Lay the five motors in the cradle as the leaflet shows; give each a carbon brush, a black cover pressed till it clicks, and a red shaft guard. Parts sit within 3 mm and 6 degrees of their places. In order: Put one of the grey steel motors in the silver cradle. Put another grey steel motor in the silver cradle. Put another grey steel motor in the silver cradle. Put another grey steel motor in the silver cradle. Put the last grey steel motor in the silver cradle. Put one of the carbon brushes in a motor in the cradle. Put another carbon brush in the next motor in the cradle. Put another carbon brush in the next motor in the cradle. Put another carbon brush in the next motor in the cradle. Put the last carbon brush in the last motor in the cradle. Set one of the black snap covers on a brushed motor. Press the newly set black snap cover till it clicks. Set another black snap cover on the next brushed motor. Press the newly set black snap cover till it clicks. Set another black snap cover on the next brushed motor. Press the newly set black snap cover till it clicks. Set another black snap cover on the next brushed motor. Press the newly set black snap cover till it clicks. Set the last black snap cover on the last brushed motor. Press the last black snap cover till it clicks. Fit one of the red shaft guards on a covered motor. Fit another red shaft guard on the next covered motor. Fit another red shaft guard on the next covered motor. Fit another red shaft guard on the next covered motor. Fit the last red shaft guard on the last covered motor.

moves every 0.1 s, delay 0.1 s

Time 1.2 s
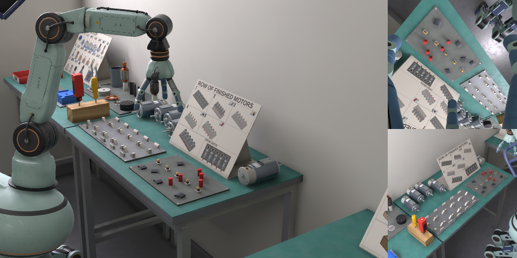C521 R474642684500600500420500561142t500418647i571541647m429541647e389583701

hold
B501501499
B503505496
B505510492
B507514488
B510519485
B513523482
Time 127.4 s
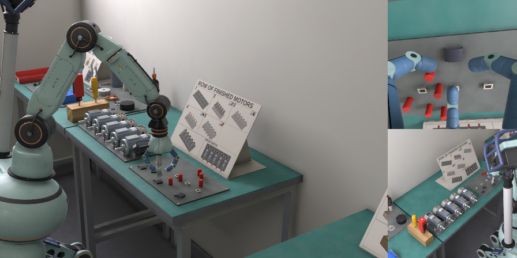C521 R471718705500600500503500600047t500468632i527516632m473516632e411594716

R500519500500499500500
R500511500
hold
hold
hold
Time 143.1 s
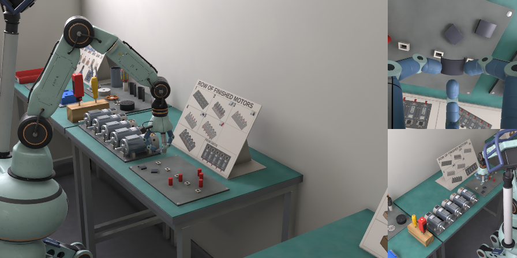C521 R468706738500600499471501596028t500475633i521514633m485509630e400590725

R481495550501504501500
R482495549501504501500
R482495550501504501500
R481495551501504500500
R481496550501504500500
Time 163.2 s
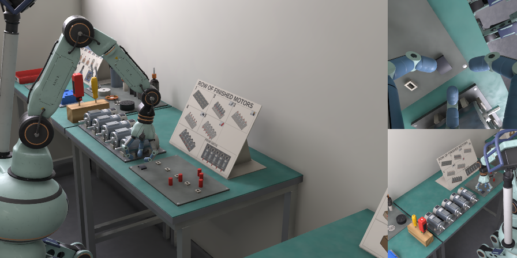C521 R449715733482598489414490549048t500469632i528516633m472516633e402590725

R501521501500501500500
R501523501
R500518500
R499510500
hold
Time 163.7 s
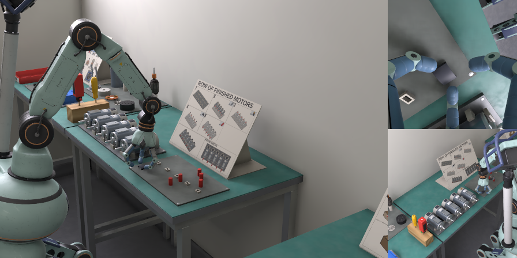C521 R449724733482598489414490550048t500469632i528516633m472516633e408594727

hold
R501500500
Rt500505500i494497500m505497500
Rt500511500i489494500m510494500
hold
Rt500505500i495497500m504497500
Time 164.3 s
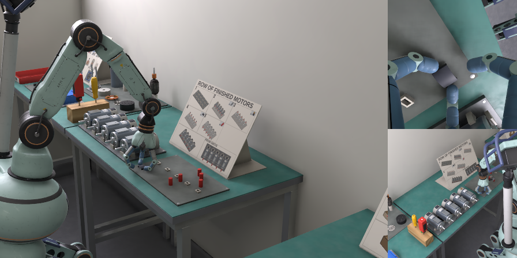C521 R450724733482598490414490550034t500475633i522513633m478513633e408594727

Rt500500499i500500499m501498498
Rt500502498i498499498m504496497
R500500500i497498497m505495496
R500493501t500504498
R500486503m505495497
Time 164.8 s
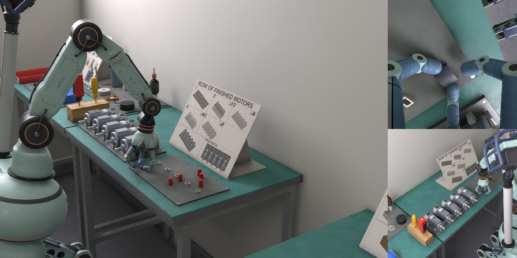C521 R450724733482598490414490550030t500475633i517510631m479514633e407594727

R502479514i499499500
R504475527500499501500
R506474539499498501500
R507474546
R507476549500499500500
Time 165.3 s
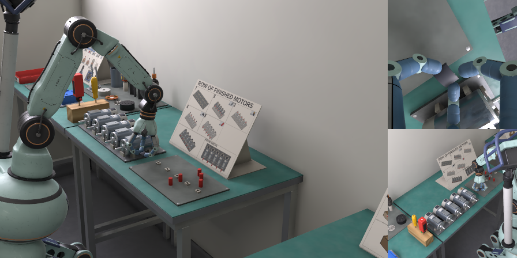C521 R452711747483598488413490549029t500475633i516509630m480514633e402592730

R508479550m503494498
R508481551501499501500
R508484547501498501500
R506488539
R504492530
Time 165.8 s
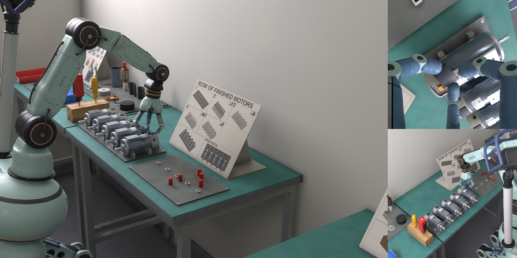C521 R456701773483598488412490546029t500476633i515509630m479514633e405596739

R503497516500500500500
R501499505
R500500500
hold
hold
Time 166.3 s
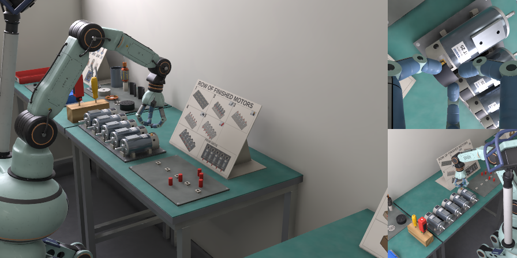C521 R457699779483598487412490546029t500476633i515509630m479514633e406597741

hold
R500509500501504500500
R500517501501507499500
R500518501500505499500m503493497
R500514500
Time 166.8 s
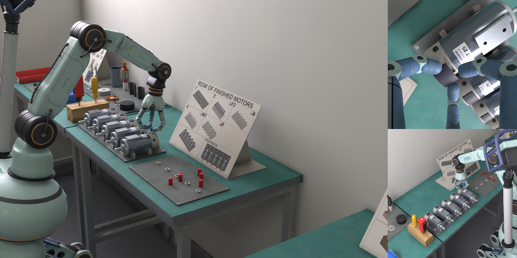C521 R457705780482598489415490552029t500475633i515509630m479514633e408599741

R500510500
R500507500
R500504500
R501503500
hold
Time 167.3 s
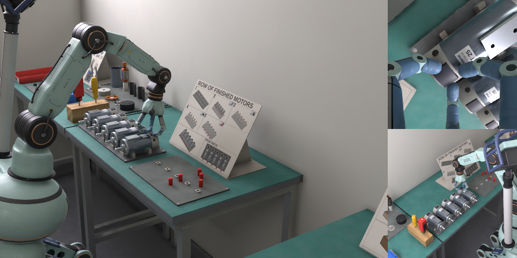C521 R457708780483598489415491552029t500475633i515509630m479513633e409600742

hold
R500500500t500503498m503495498
Rt500501500m501498500
R501498500501500498500t500499500i501501500m499501500
R502496501503500496500t500496500i503502500m497502500
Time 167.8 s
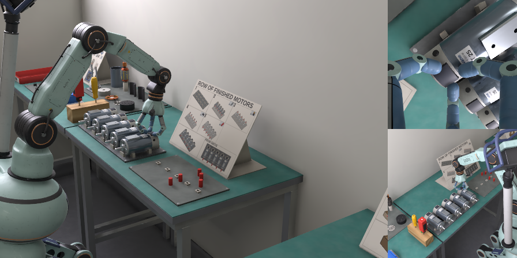C521 R457708780484598490415491552029t500475633i516509630m479513633e408599742

R503495501505500493500t500495500i504502500m496502500
R503495502506500490500t500497500i506504501m498501500
R503496502505500490500i506503502m499500500
R502498501504500492500t500501500i505503502m500499500
R502499501
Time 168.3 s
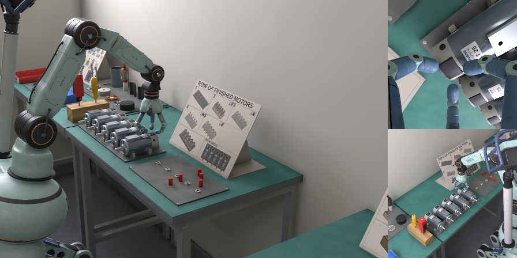C521 R459706781499600499414500551039t500471633i523513632m476515633e402594738

R501500500501500499500
R500500500
hold
Rt500507500i495497501m505497500
R500501500t500513500i490494501m510494500
Rt500509500i492496500m508495500
